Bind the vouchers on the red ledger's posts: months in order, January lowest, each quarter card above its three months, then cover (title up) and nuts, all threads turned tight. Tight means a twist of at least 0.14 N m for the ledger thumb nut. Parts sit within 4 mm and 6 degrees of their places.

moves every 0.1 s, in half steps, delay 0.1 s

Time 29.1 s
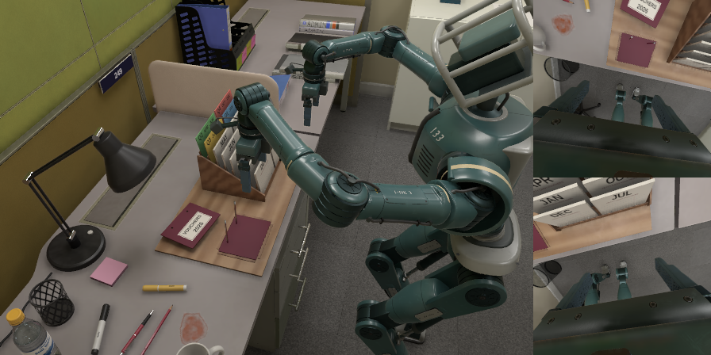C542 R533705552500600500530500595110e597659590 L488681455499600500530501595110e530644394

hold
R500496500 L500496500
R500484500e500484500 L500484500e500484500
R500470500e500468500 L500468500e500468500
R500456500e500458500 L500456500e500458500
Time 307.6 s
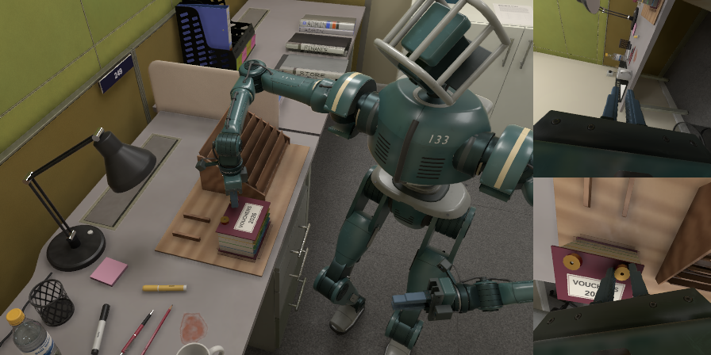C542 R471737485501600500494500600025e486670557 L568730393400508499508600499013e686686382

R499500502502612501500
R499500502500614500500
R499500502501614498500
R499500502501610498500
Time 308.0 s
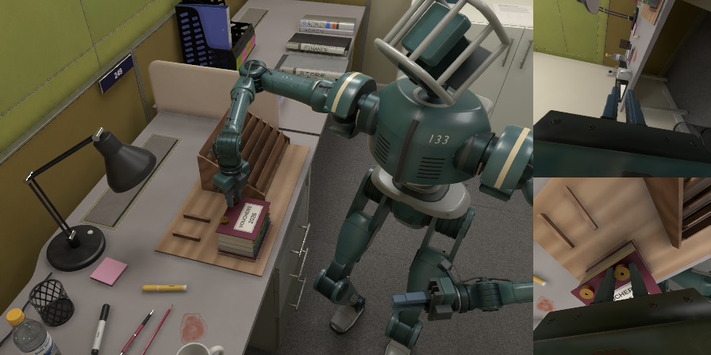C542 R471737485501600500570499572025e486670557 L568730393400508499508600499013e686686382

R499500502500590500500
R499500502502566501500
R499500502500536500500
hold
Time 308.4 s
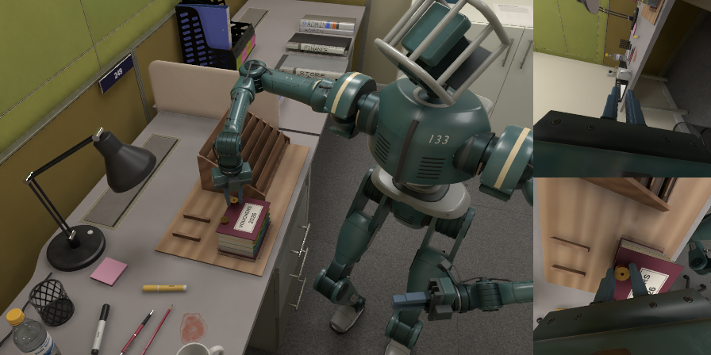C542 R471737485501600500598499521025e486670557 L568730393400508499508600499013e686686382

hold
R499500502502488501510
R499500502502470501508
R499500502500436500500
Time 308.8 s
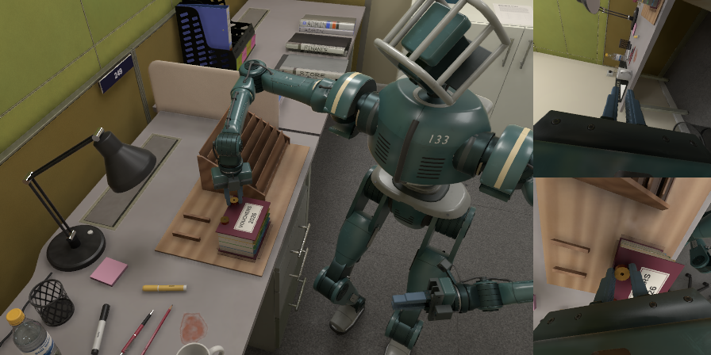C542 R471737485501600501597499525029e486670557 L568730393400508499508600499013e686686382

R500500500500406500500
R500500500500392500500
R500500500500388500500
R500500500500388500500
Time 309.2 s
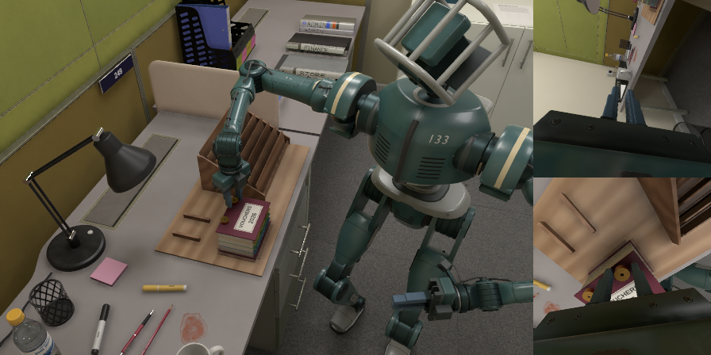C542 R471737485501600500559499580033e486670558 L568730393400508499508600499013e686686382

R500500500500388500500
R501500498500388500500
R500500500500388500500
R500500500500388500500
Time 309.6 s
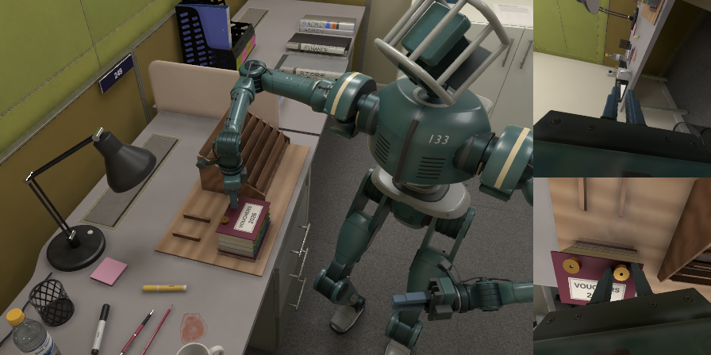C542 R471737485501600500481500598033e486670557 L568730393400508499508600499013e686686382

R500500500500388500500
R500500500500388500500
R500500500500388500500
R500500500500388500500
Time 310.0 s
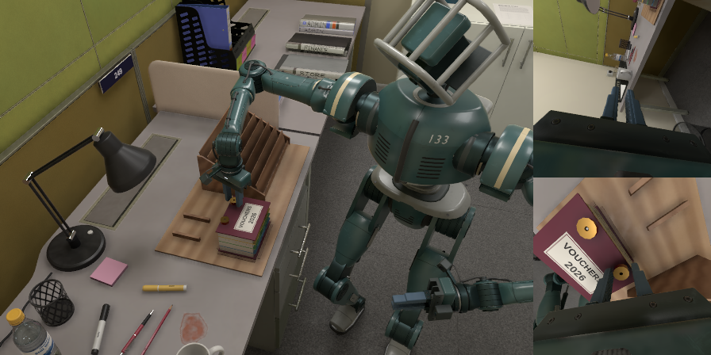C542 R471737485501600501414500552033e486670557 L568730393400508499508600499013e686686382

R500500500500388500500
R500498500500388500500
R500498500500388500500
R500500500500388500500
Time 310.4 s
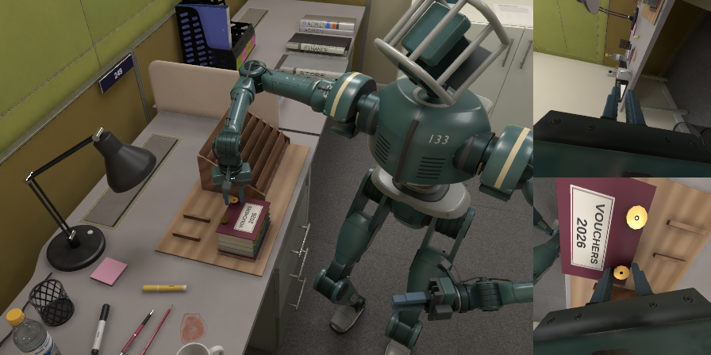C542 R470736485501600501404501472033e486671557 L568730393400508499508600499013e686686382

R500500500500388500500
R500500500498388499500
R500500500498388499500
R500500500499390502500
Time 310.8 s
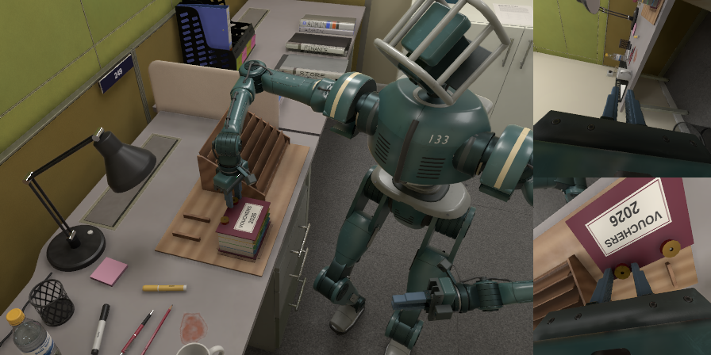C542 R471736485501600500456501410033e486671557 L568730393400508499508600499013e686686382

R500500500499388502500
R500500500500386500500
R500500500500388500500
R500500500500388500500
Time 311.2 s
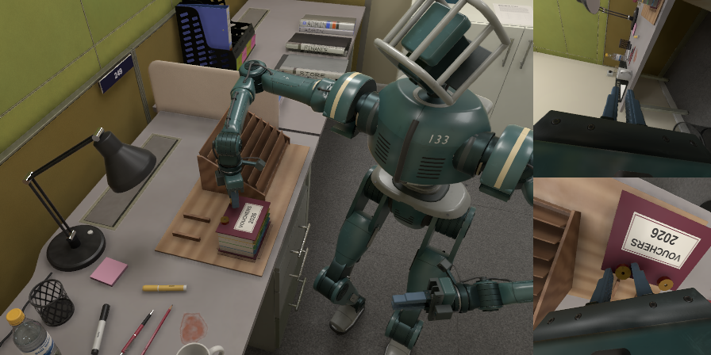C542 R471736485501600501536500407033e486671557 L568730393400508499508600499013e686686382

R500500500500392500500
R500500500500422500500
R500500500498458499467
R500500500498492499500
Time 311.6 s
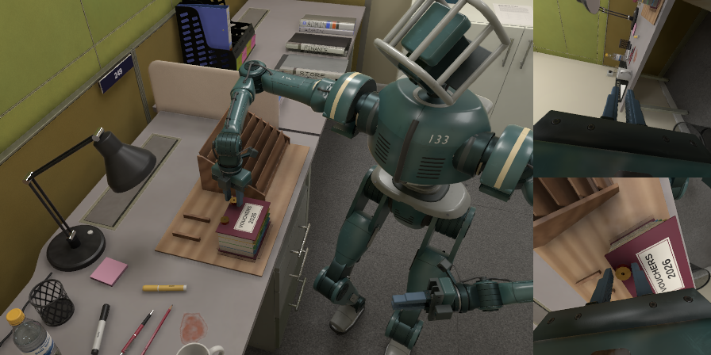C542 R471736485501600501586500448032e486671557 L568730393400508499508600499013e686686382

R500500500500522500500
R499500502502562501500
R499500502502594501500
R497500501500610500500
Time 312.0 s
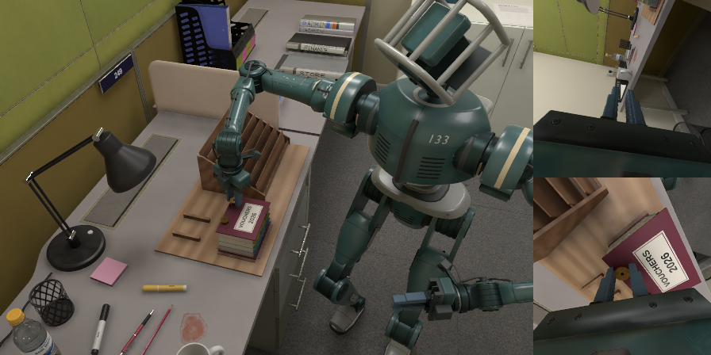C542 R471736485501600500568499427025e486671557 L568730393400508499508600499013e686686382

R497500501500612500500
R497500501502614501500
R497500503502614501500
R498500504502612501500
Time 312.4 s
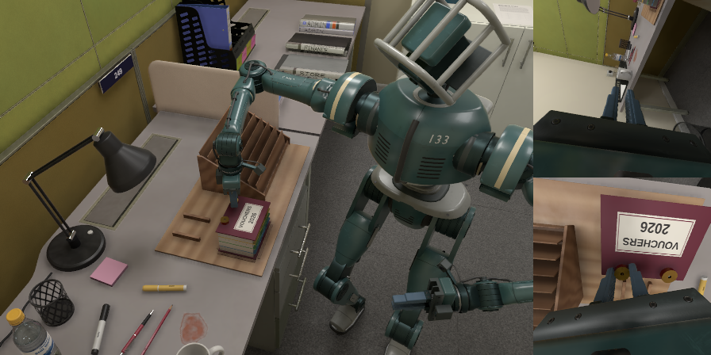C542 R471736485501600500493500400025e486671558 L568730393400508499508600499013e686686382

R498500504503612499500
R498500504501612498500
R498500504502612501500
R498500504503612499500
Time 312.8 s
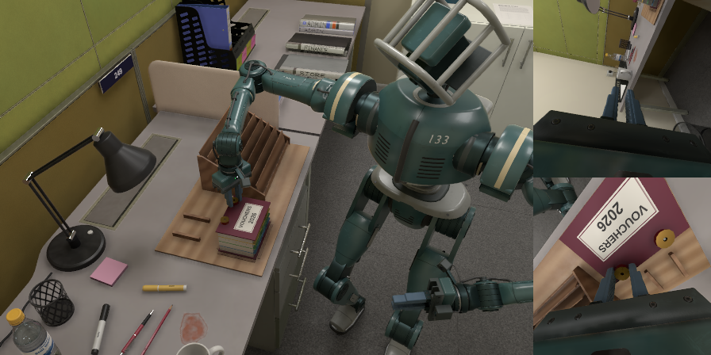C542 R471736485501600500422500438025e486671558 L568730393400508499508600499013e686686382

R498500504503614499500
R498500504503614499500
R498500504503614499500
R498500504500614500500
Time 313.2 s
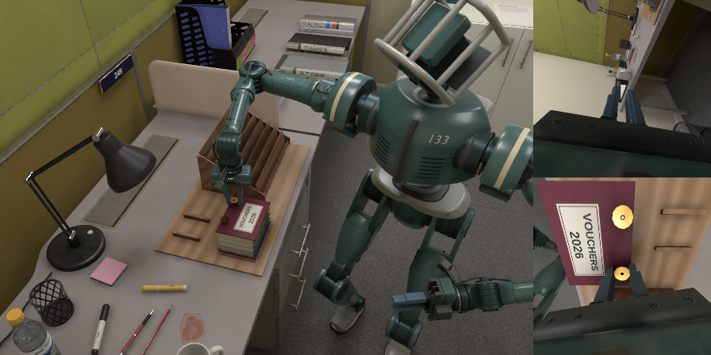C542 R471736485501600500401501516025e486671557 L568730393400508499508600499013e686686382

R498500504500612500500
R500500504501612498500
R500500504501612498500
R500500504501614498500
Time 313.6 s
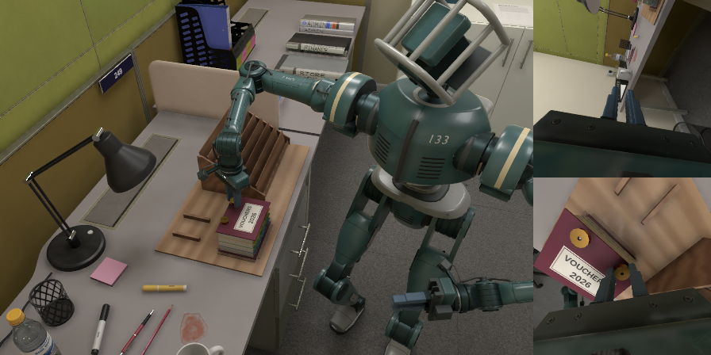C542 R471736485500600500445500583025e486671558 L568730393400508499508600499013e686686382

R501500503501614498500
R501500503501614498500
R501500503501612498500
R501500503501612498500
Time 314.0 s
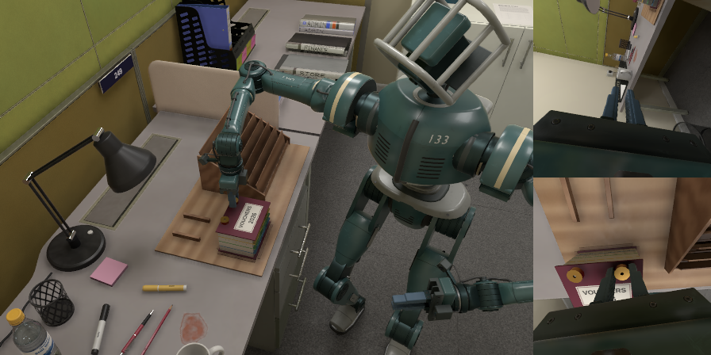C542 R471736485501600500525500597025e486671558 L568730393400508499508600499013e686686382

R501500503503612499500
R499500502503614499500
R499500502501606498500
R499500502500578500500
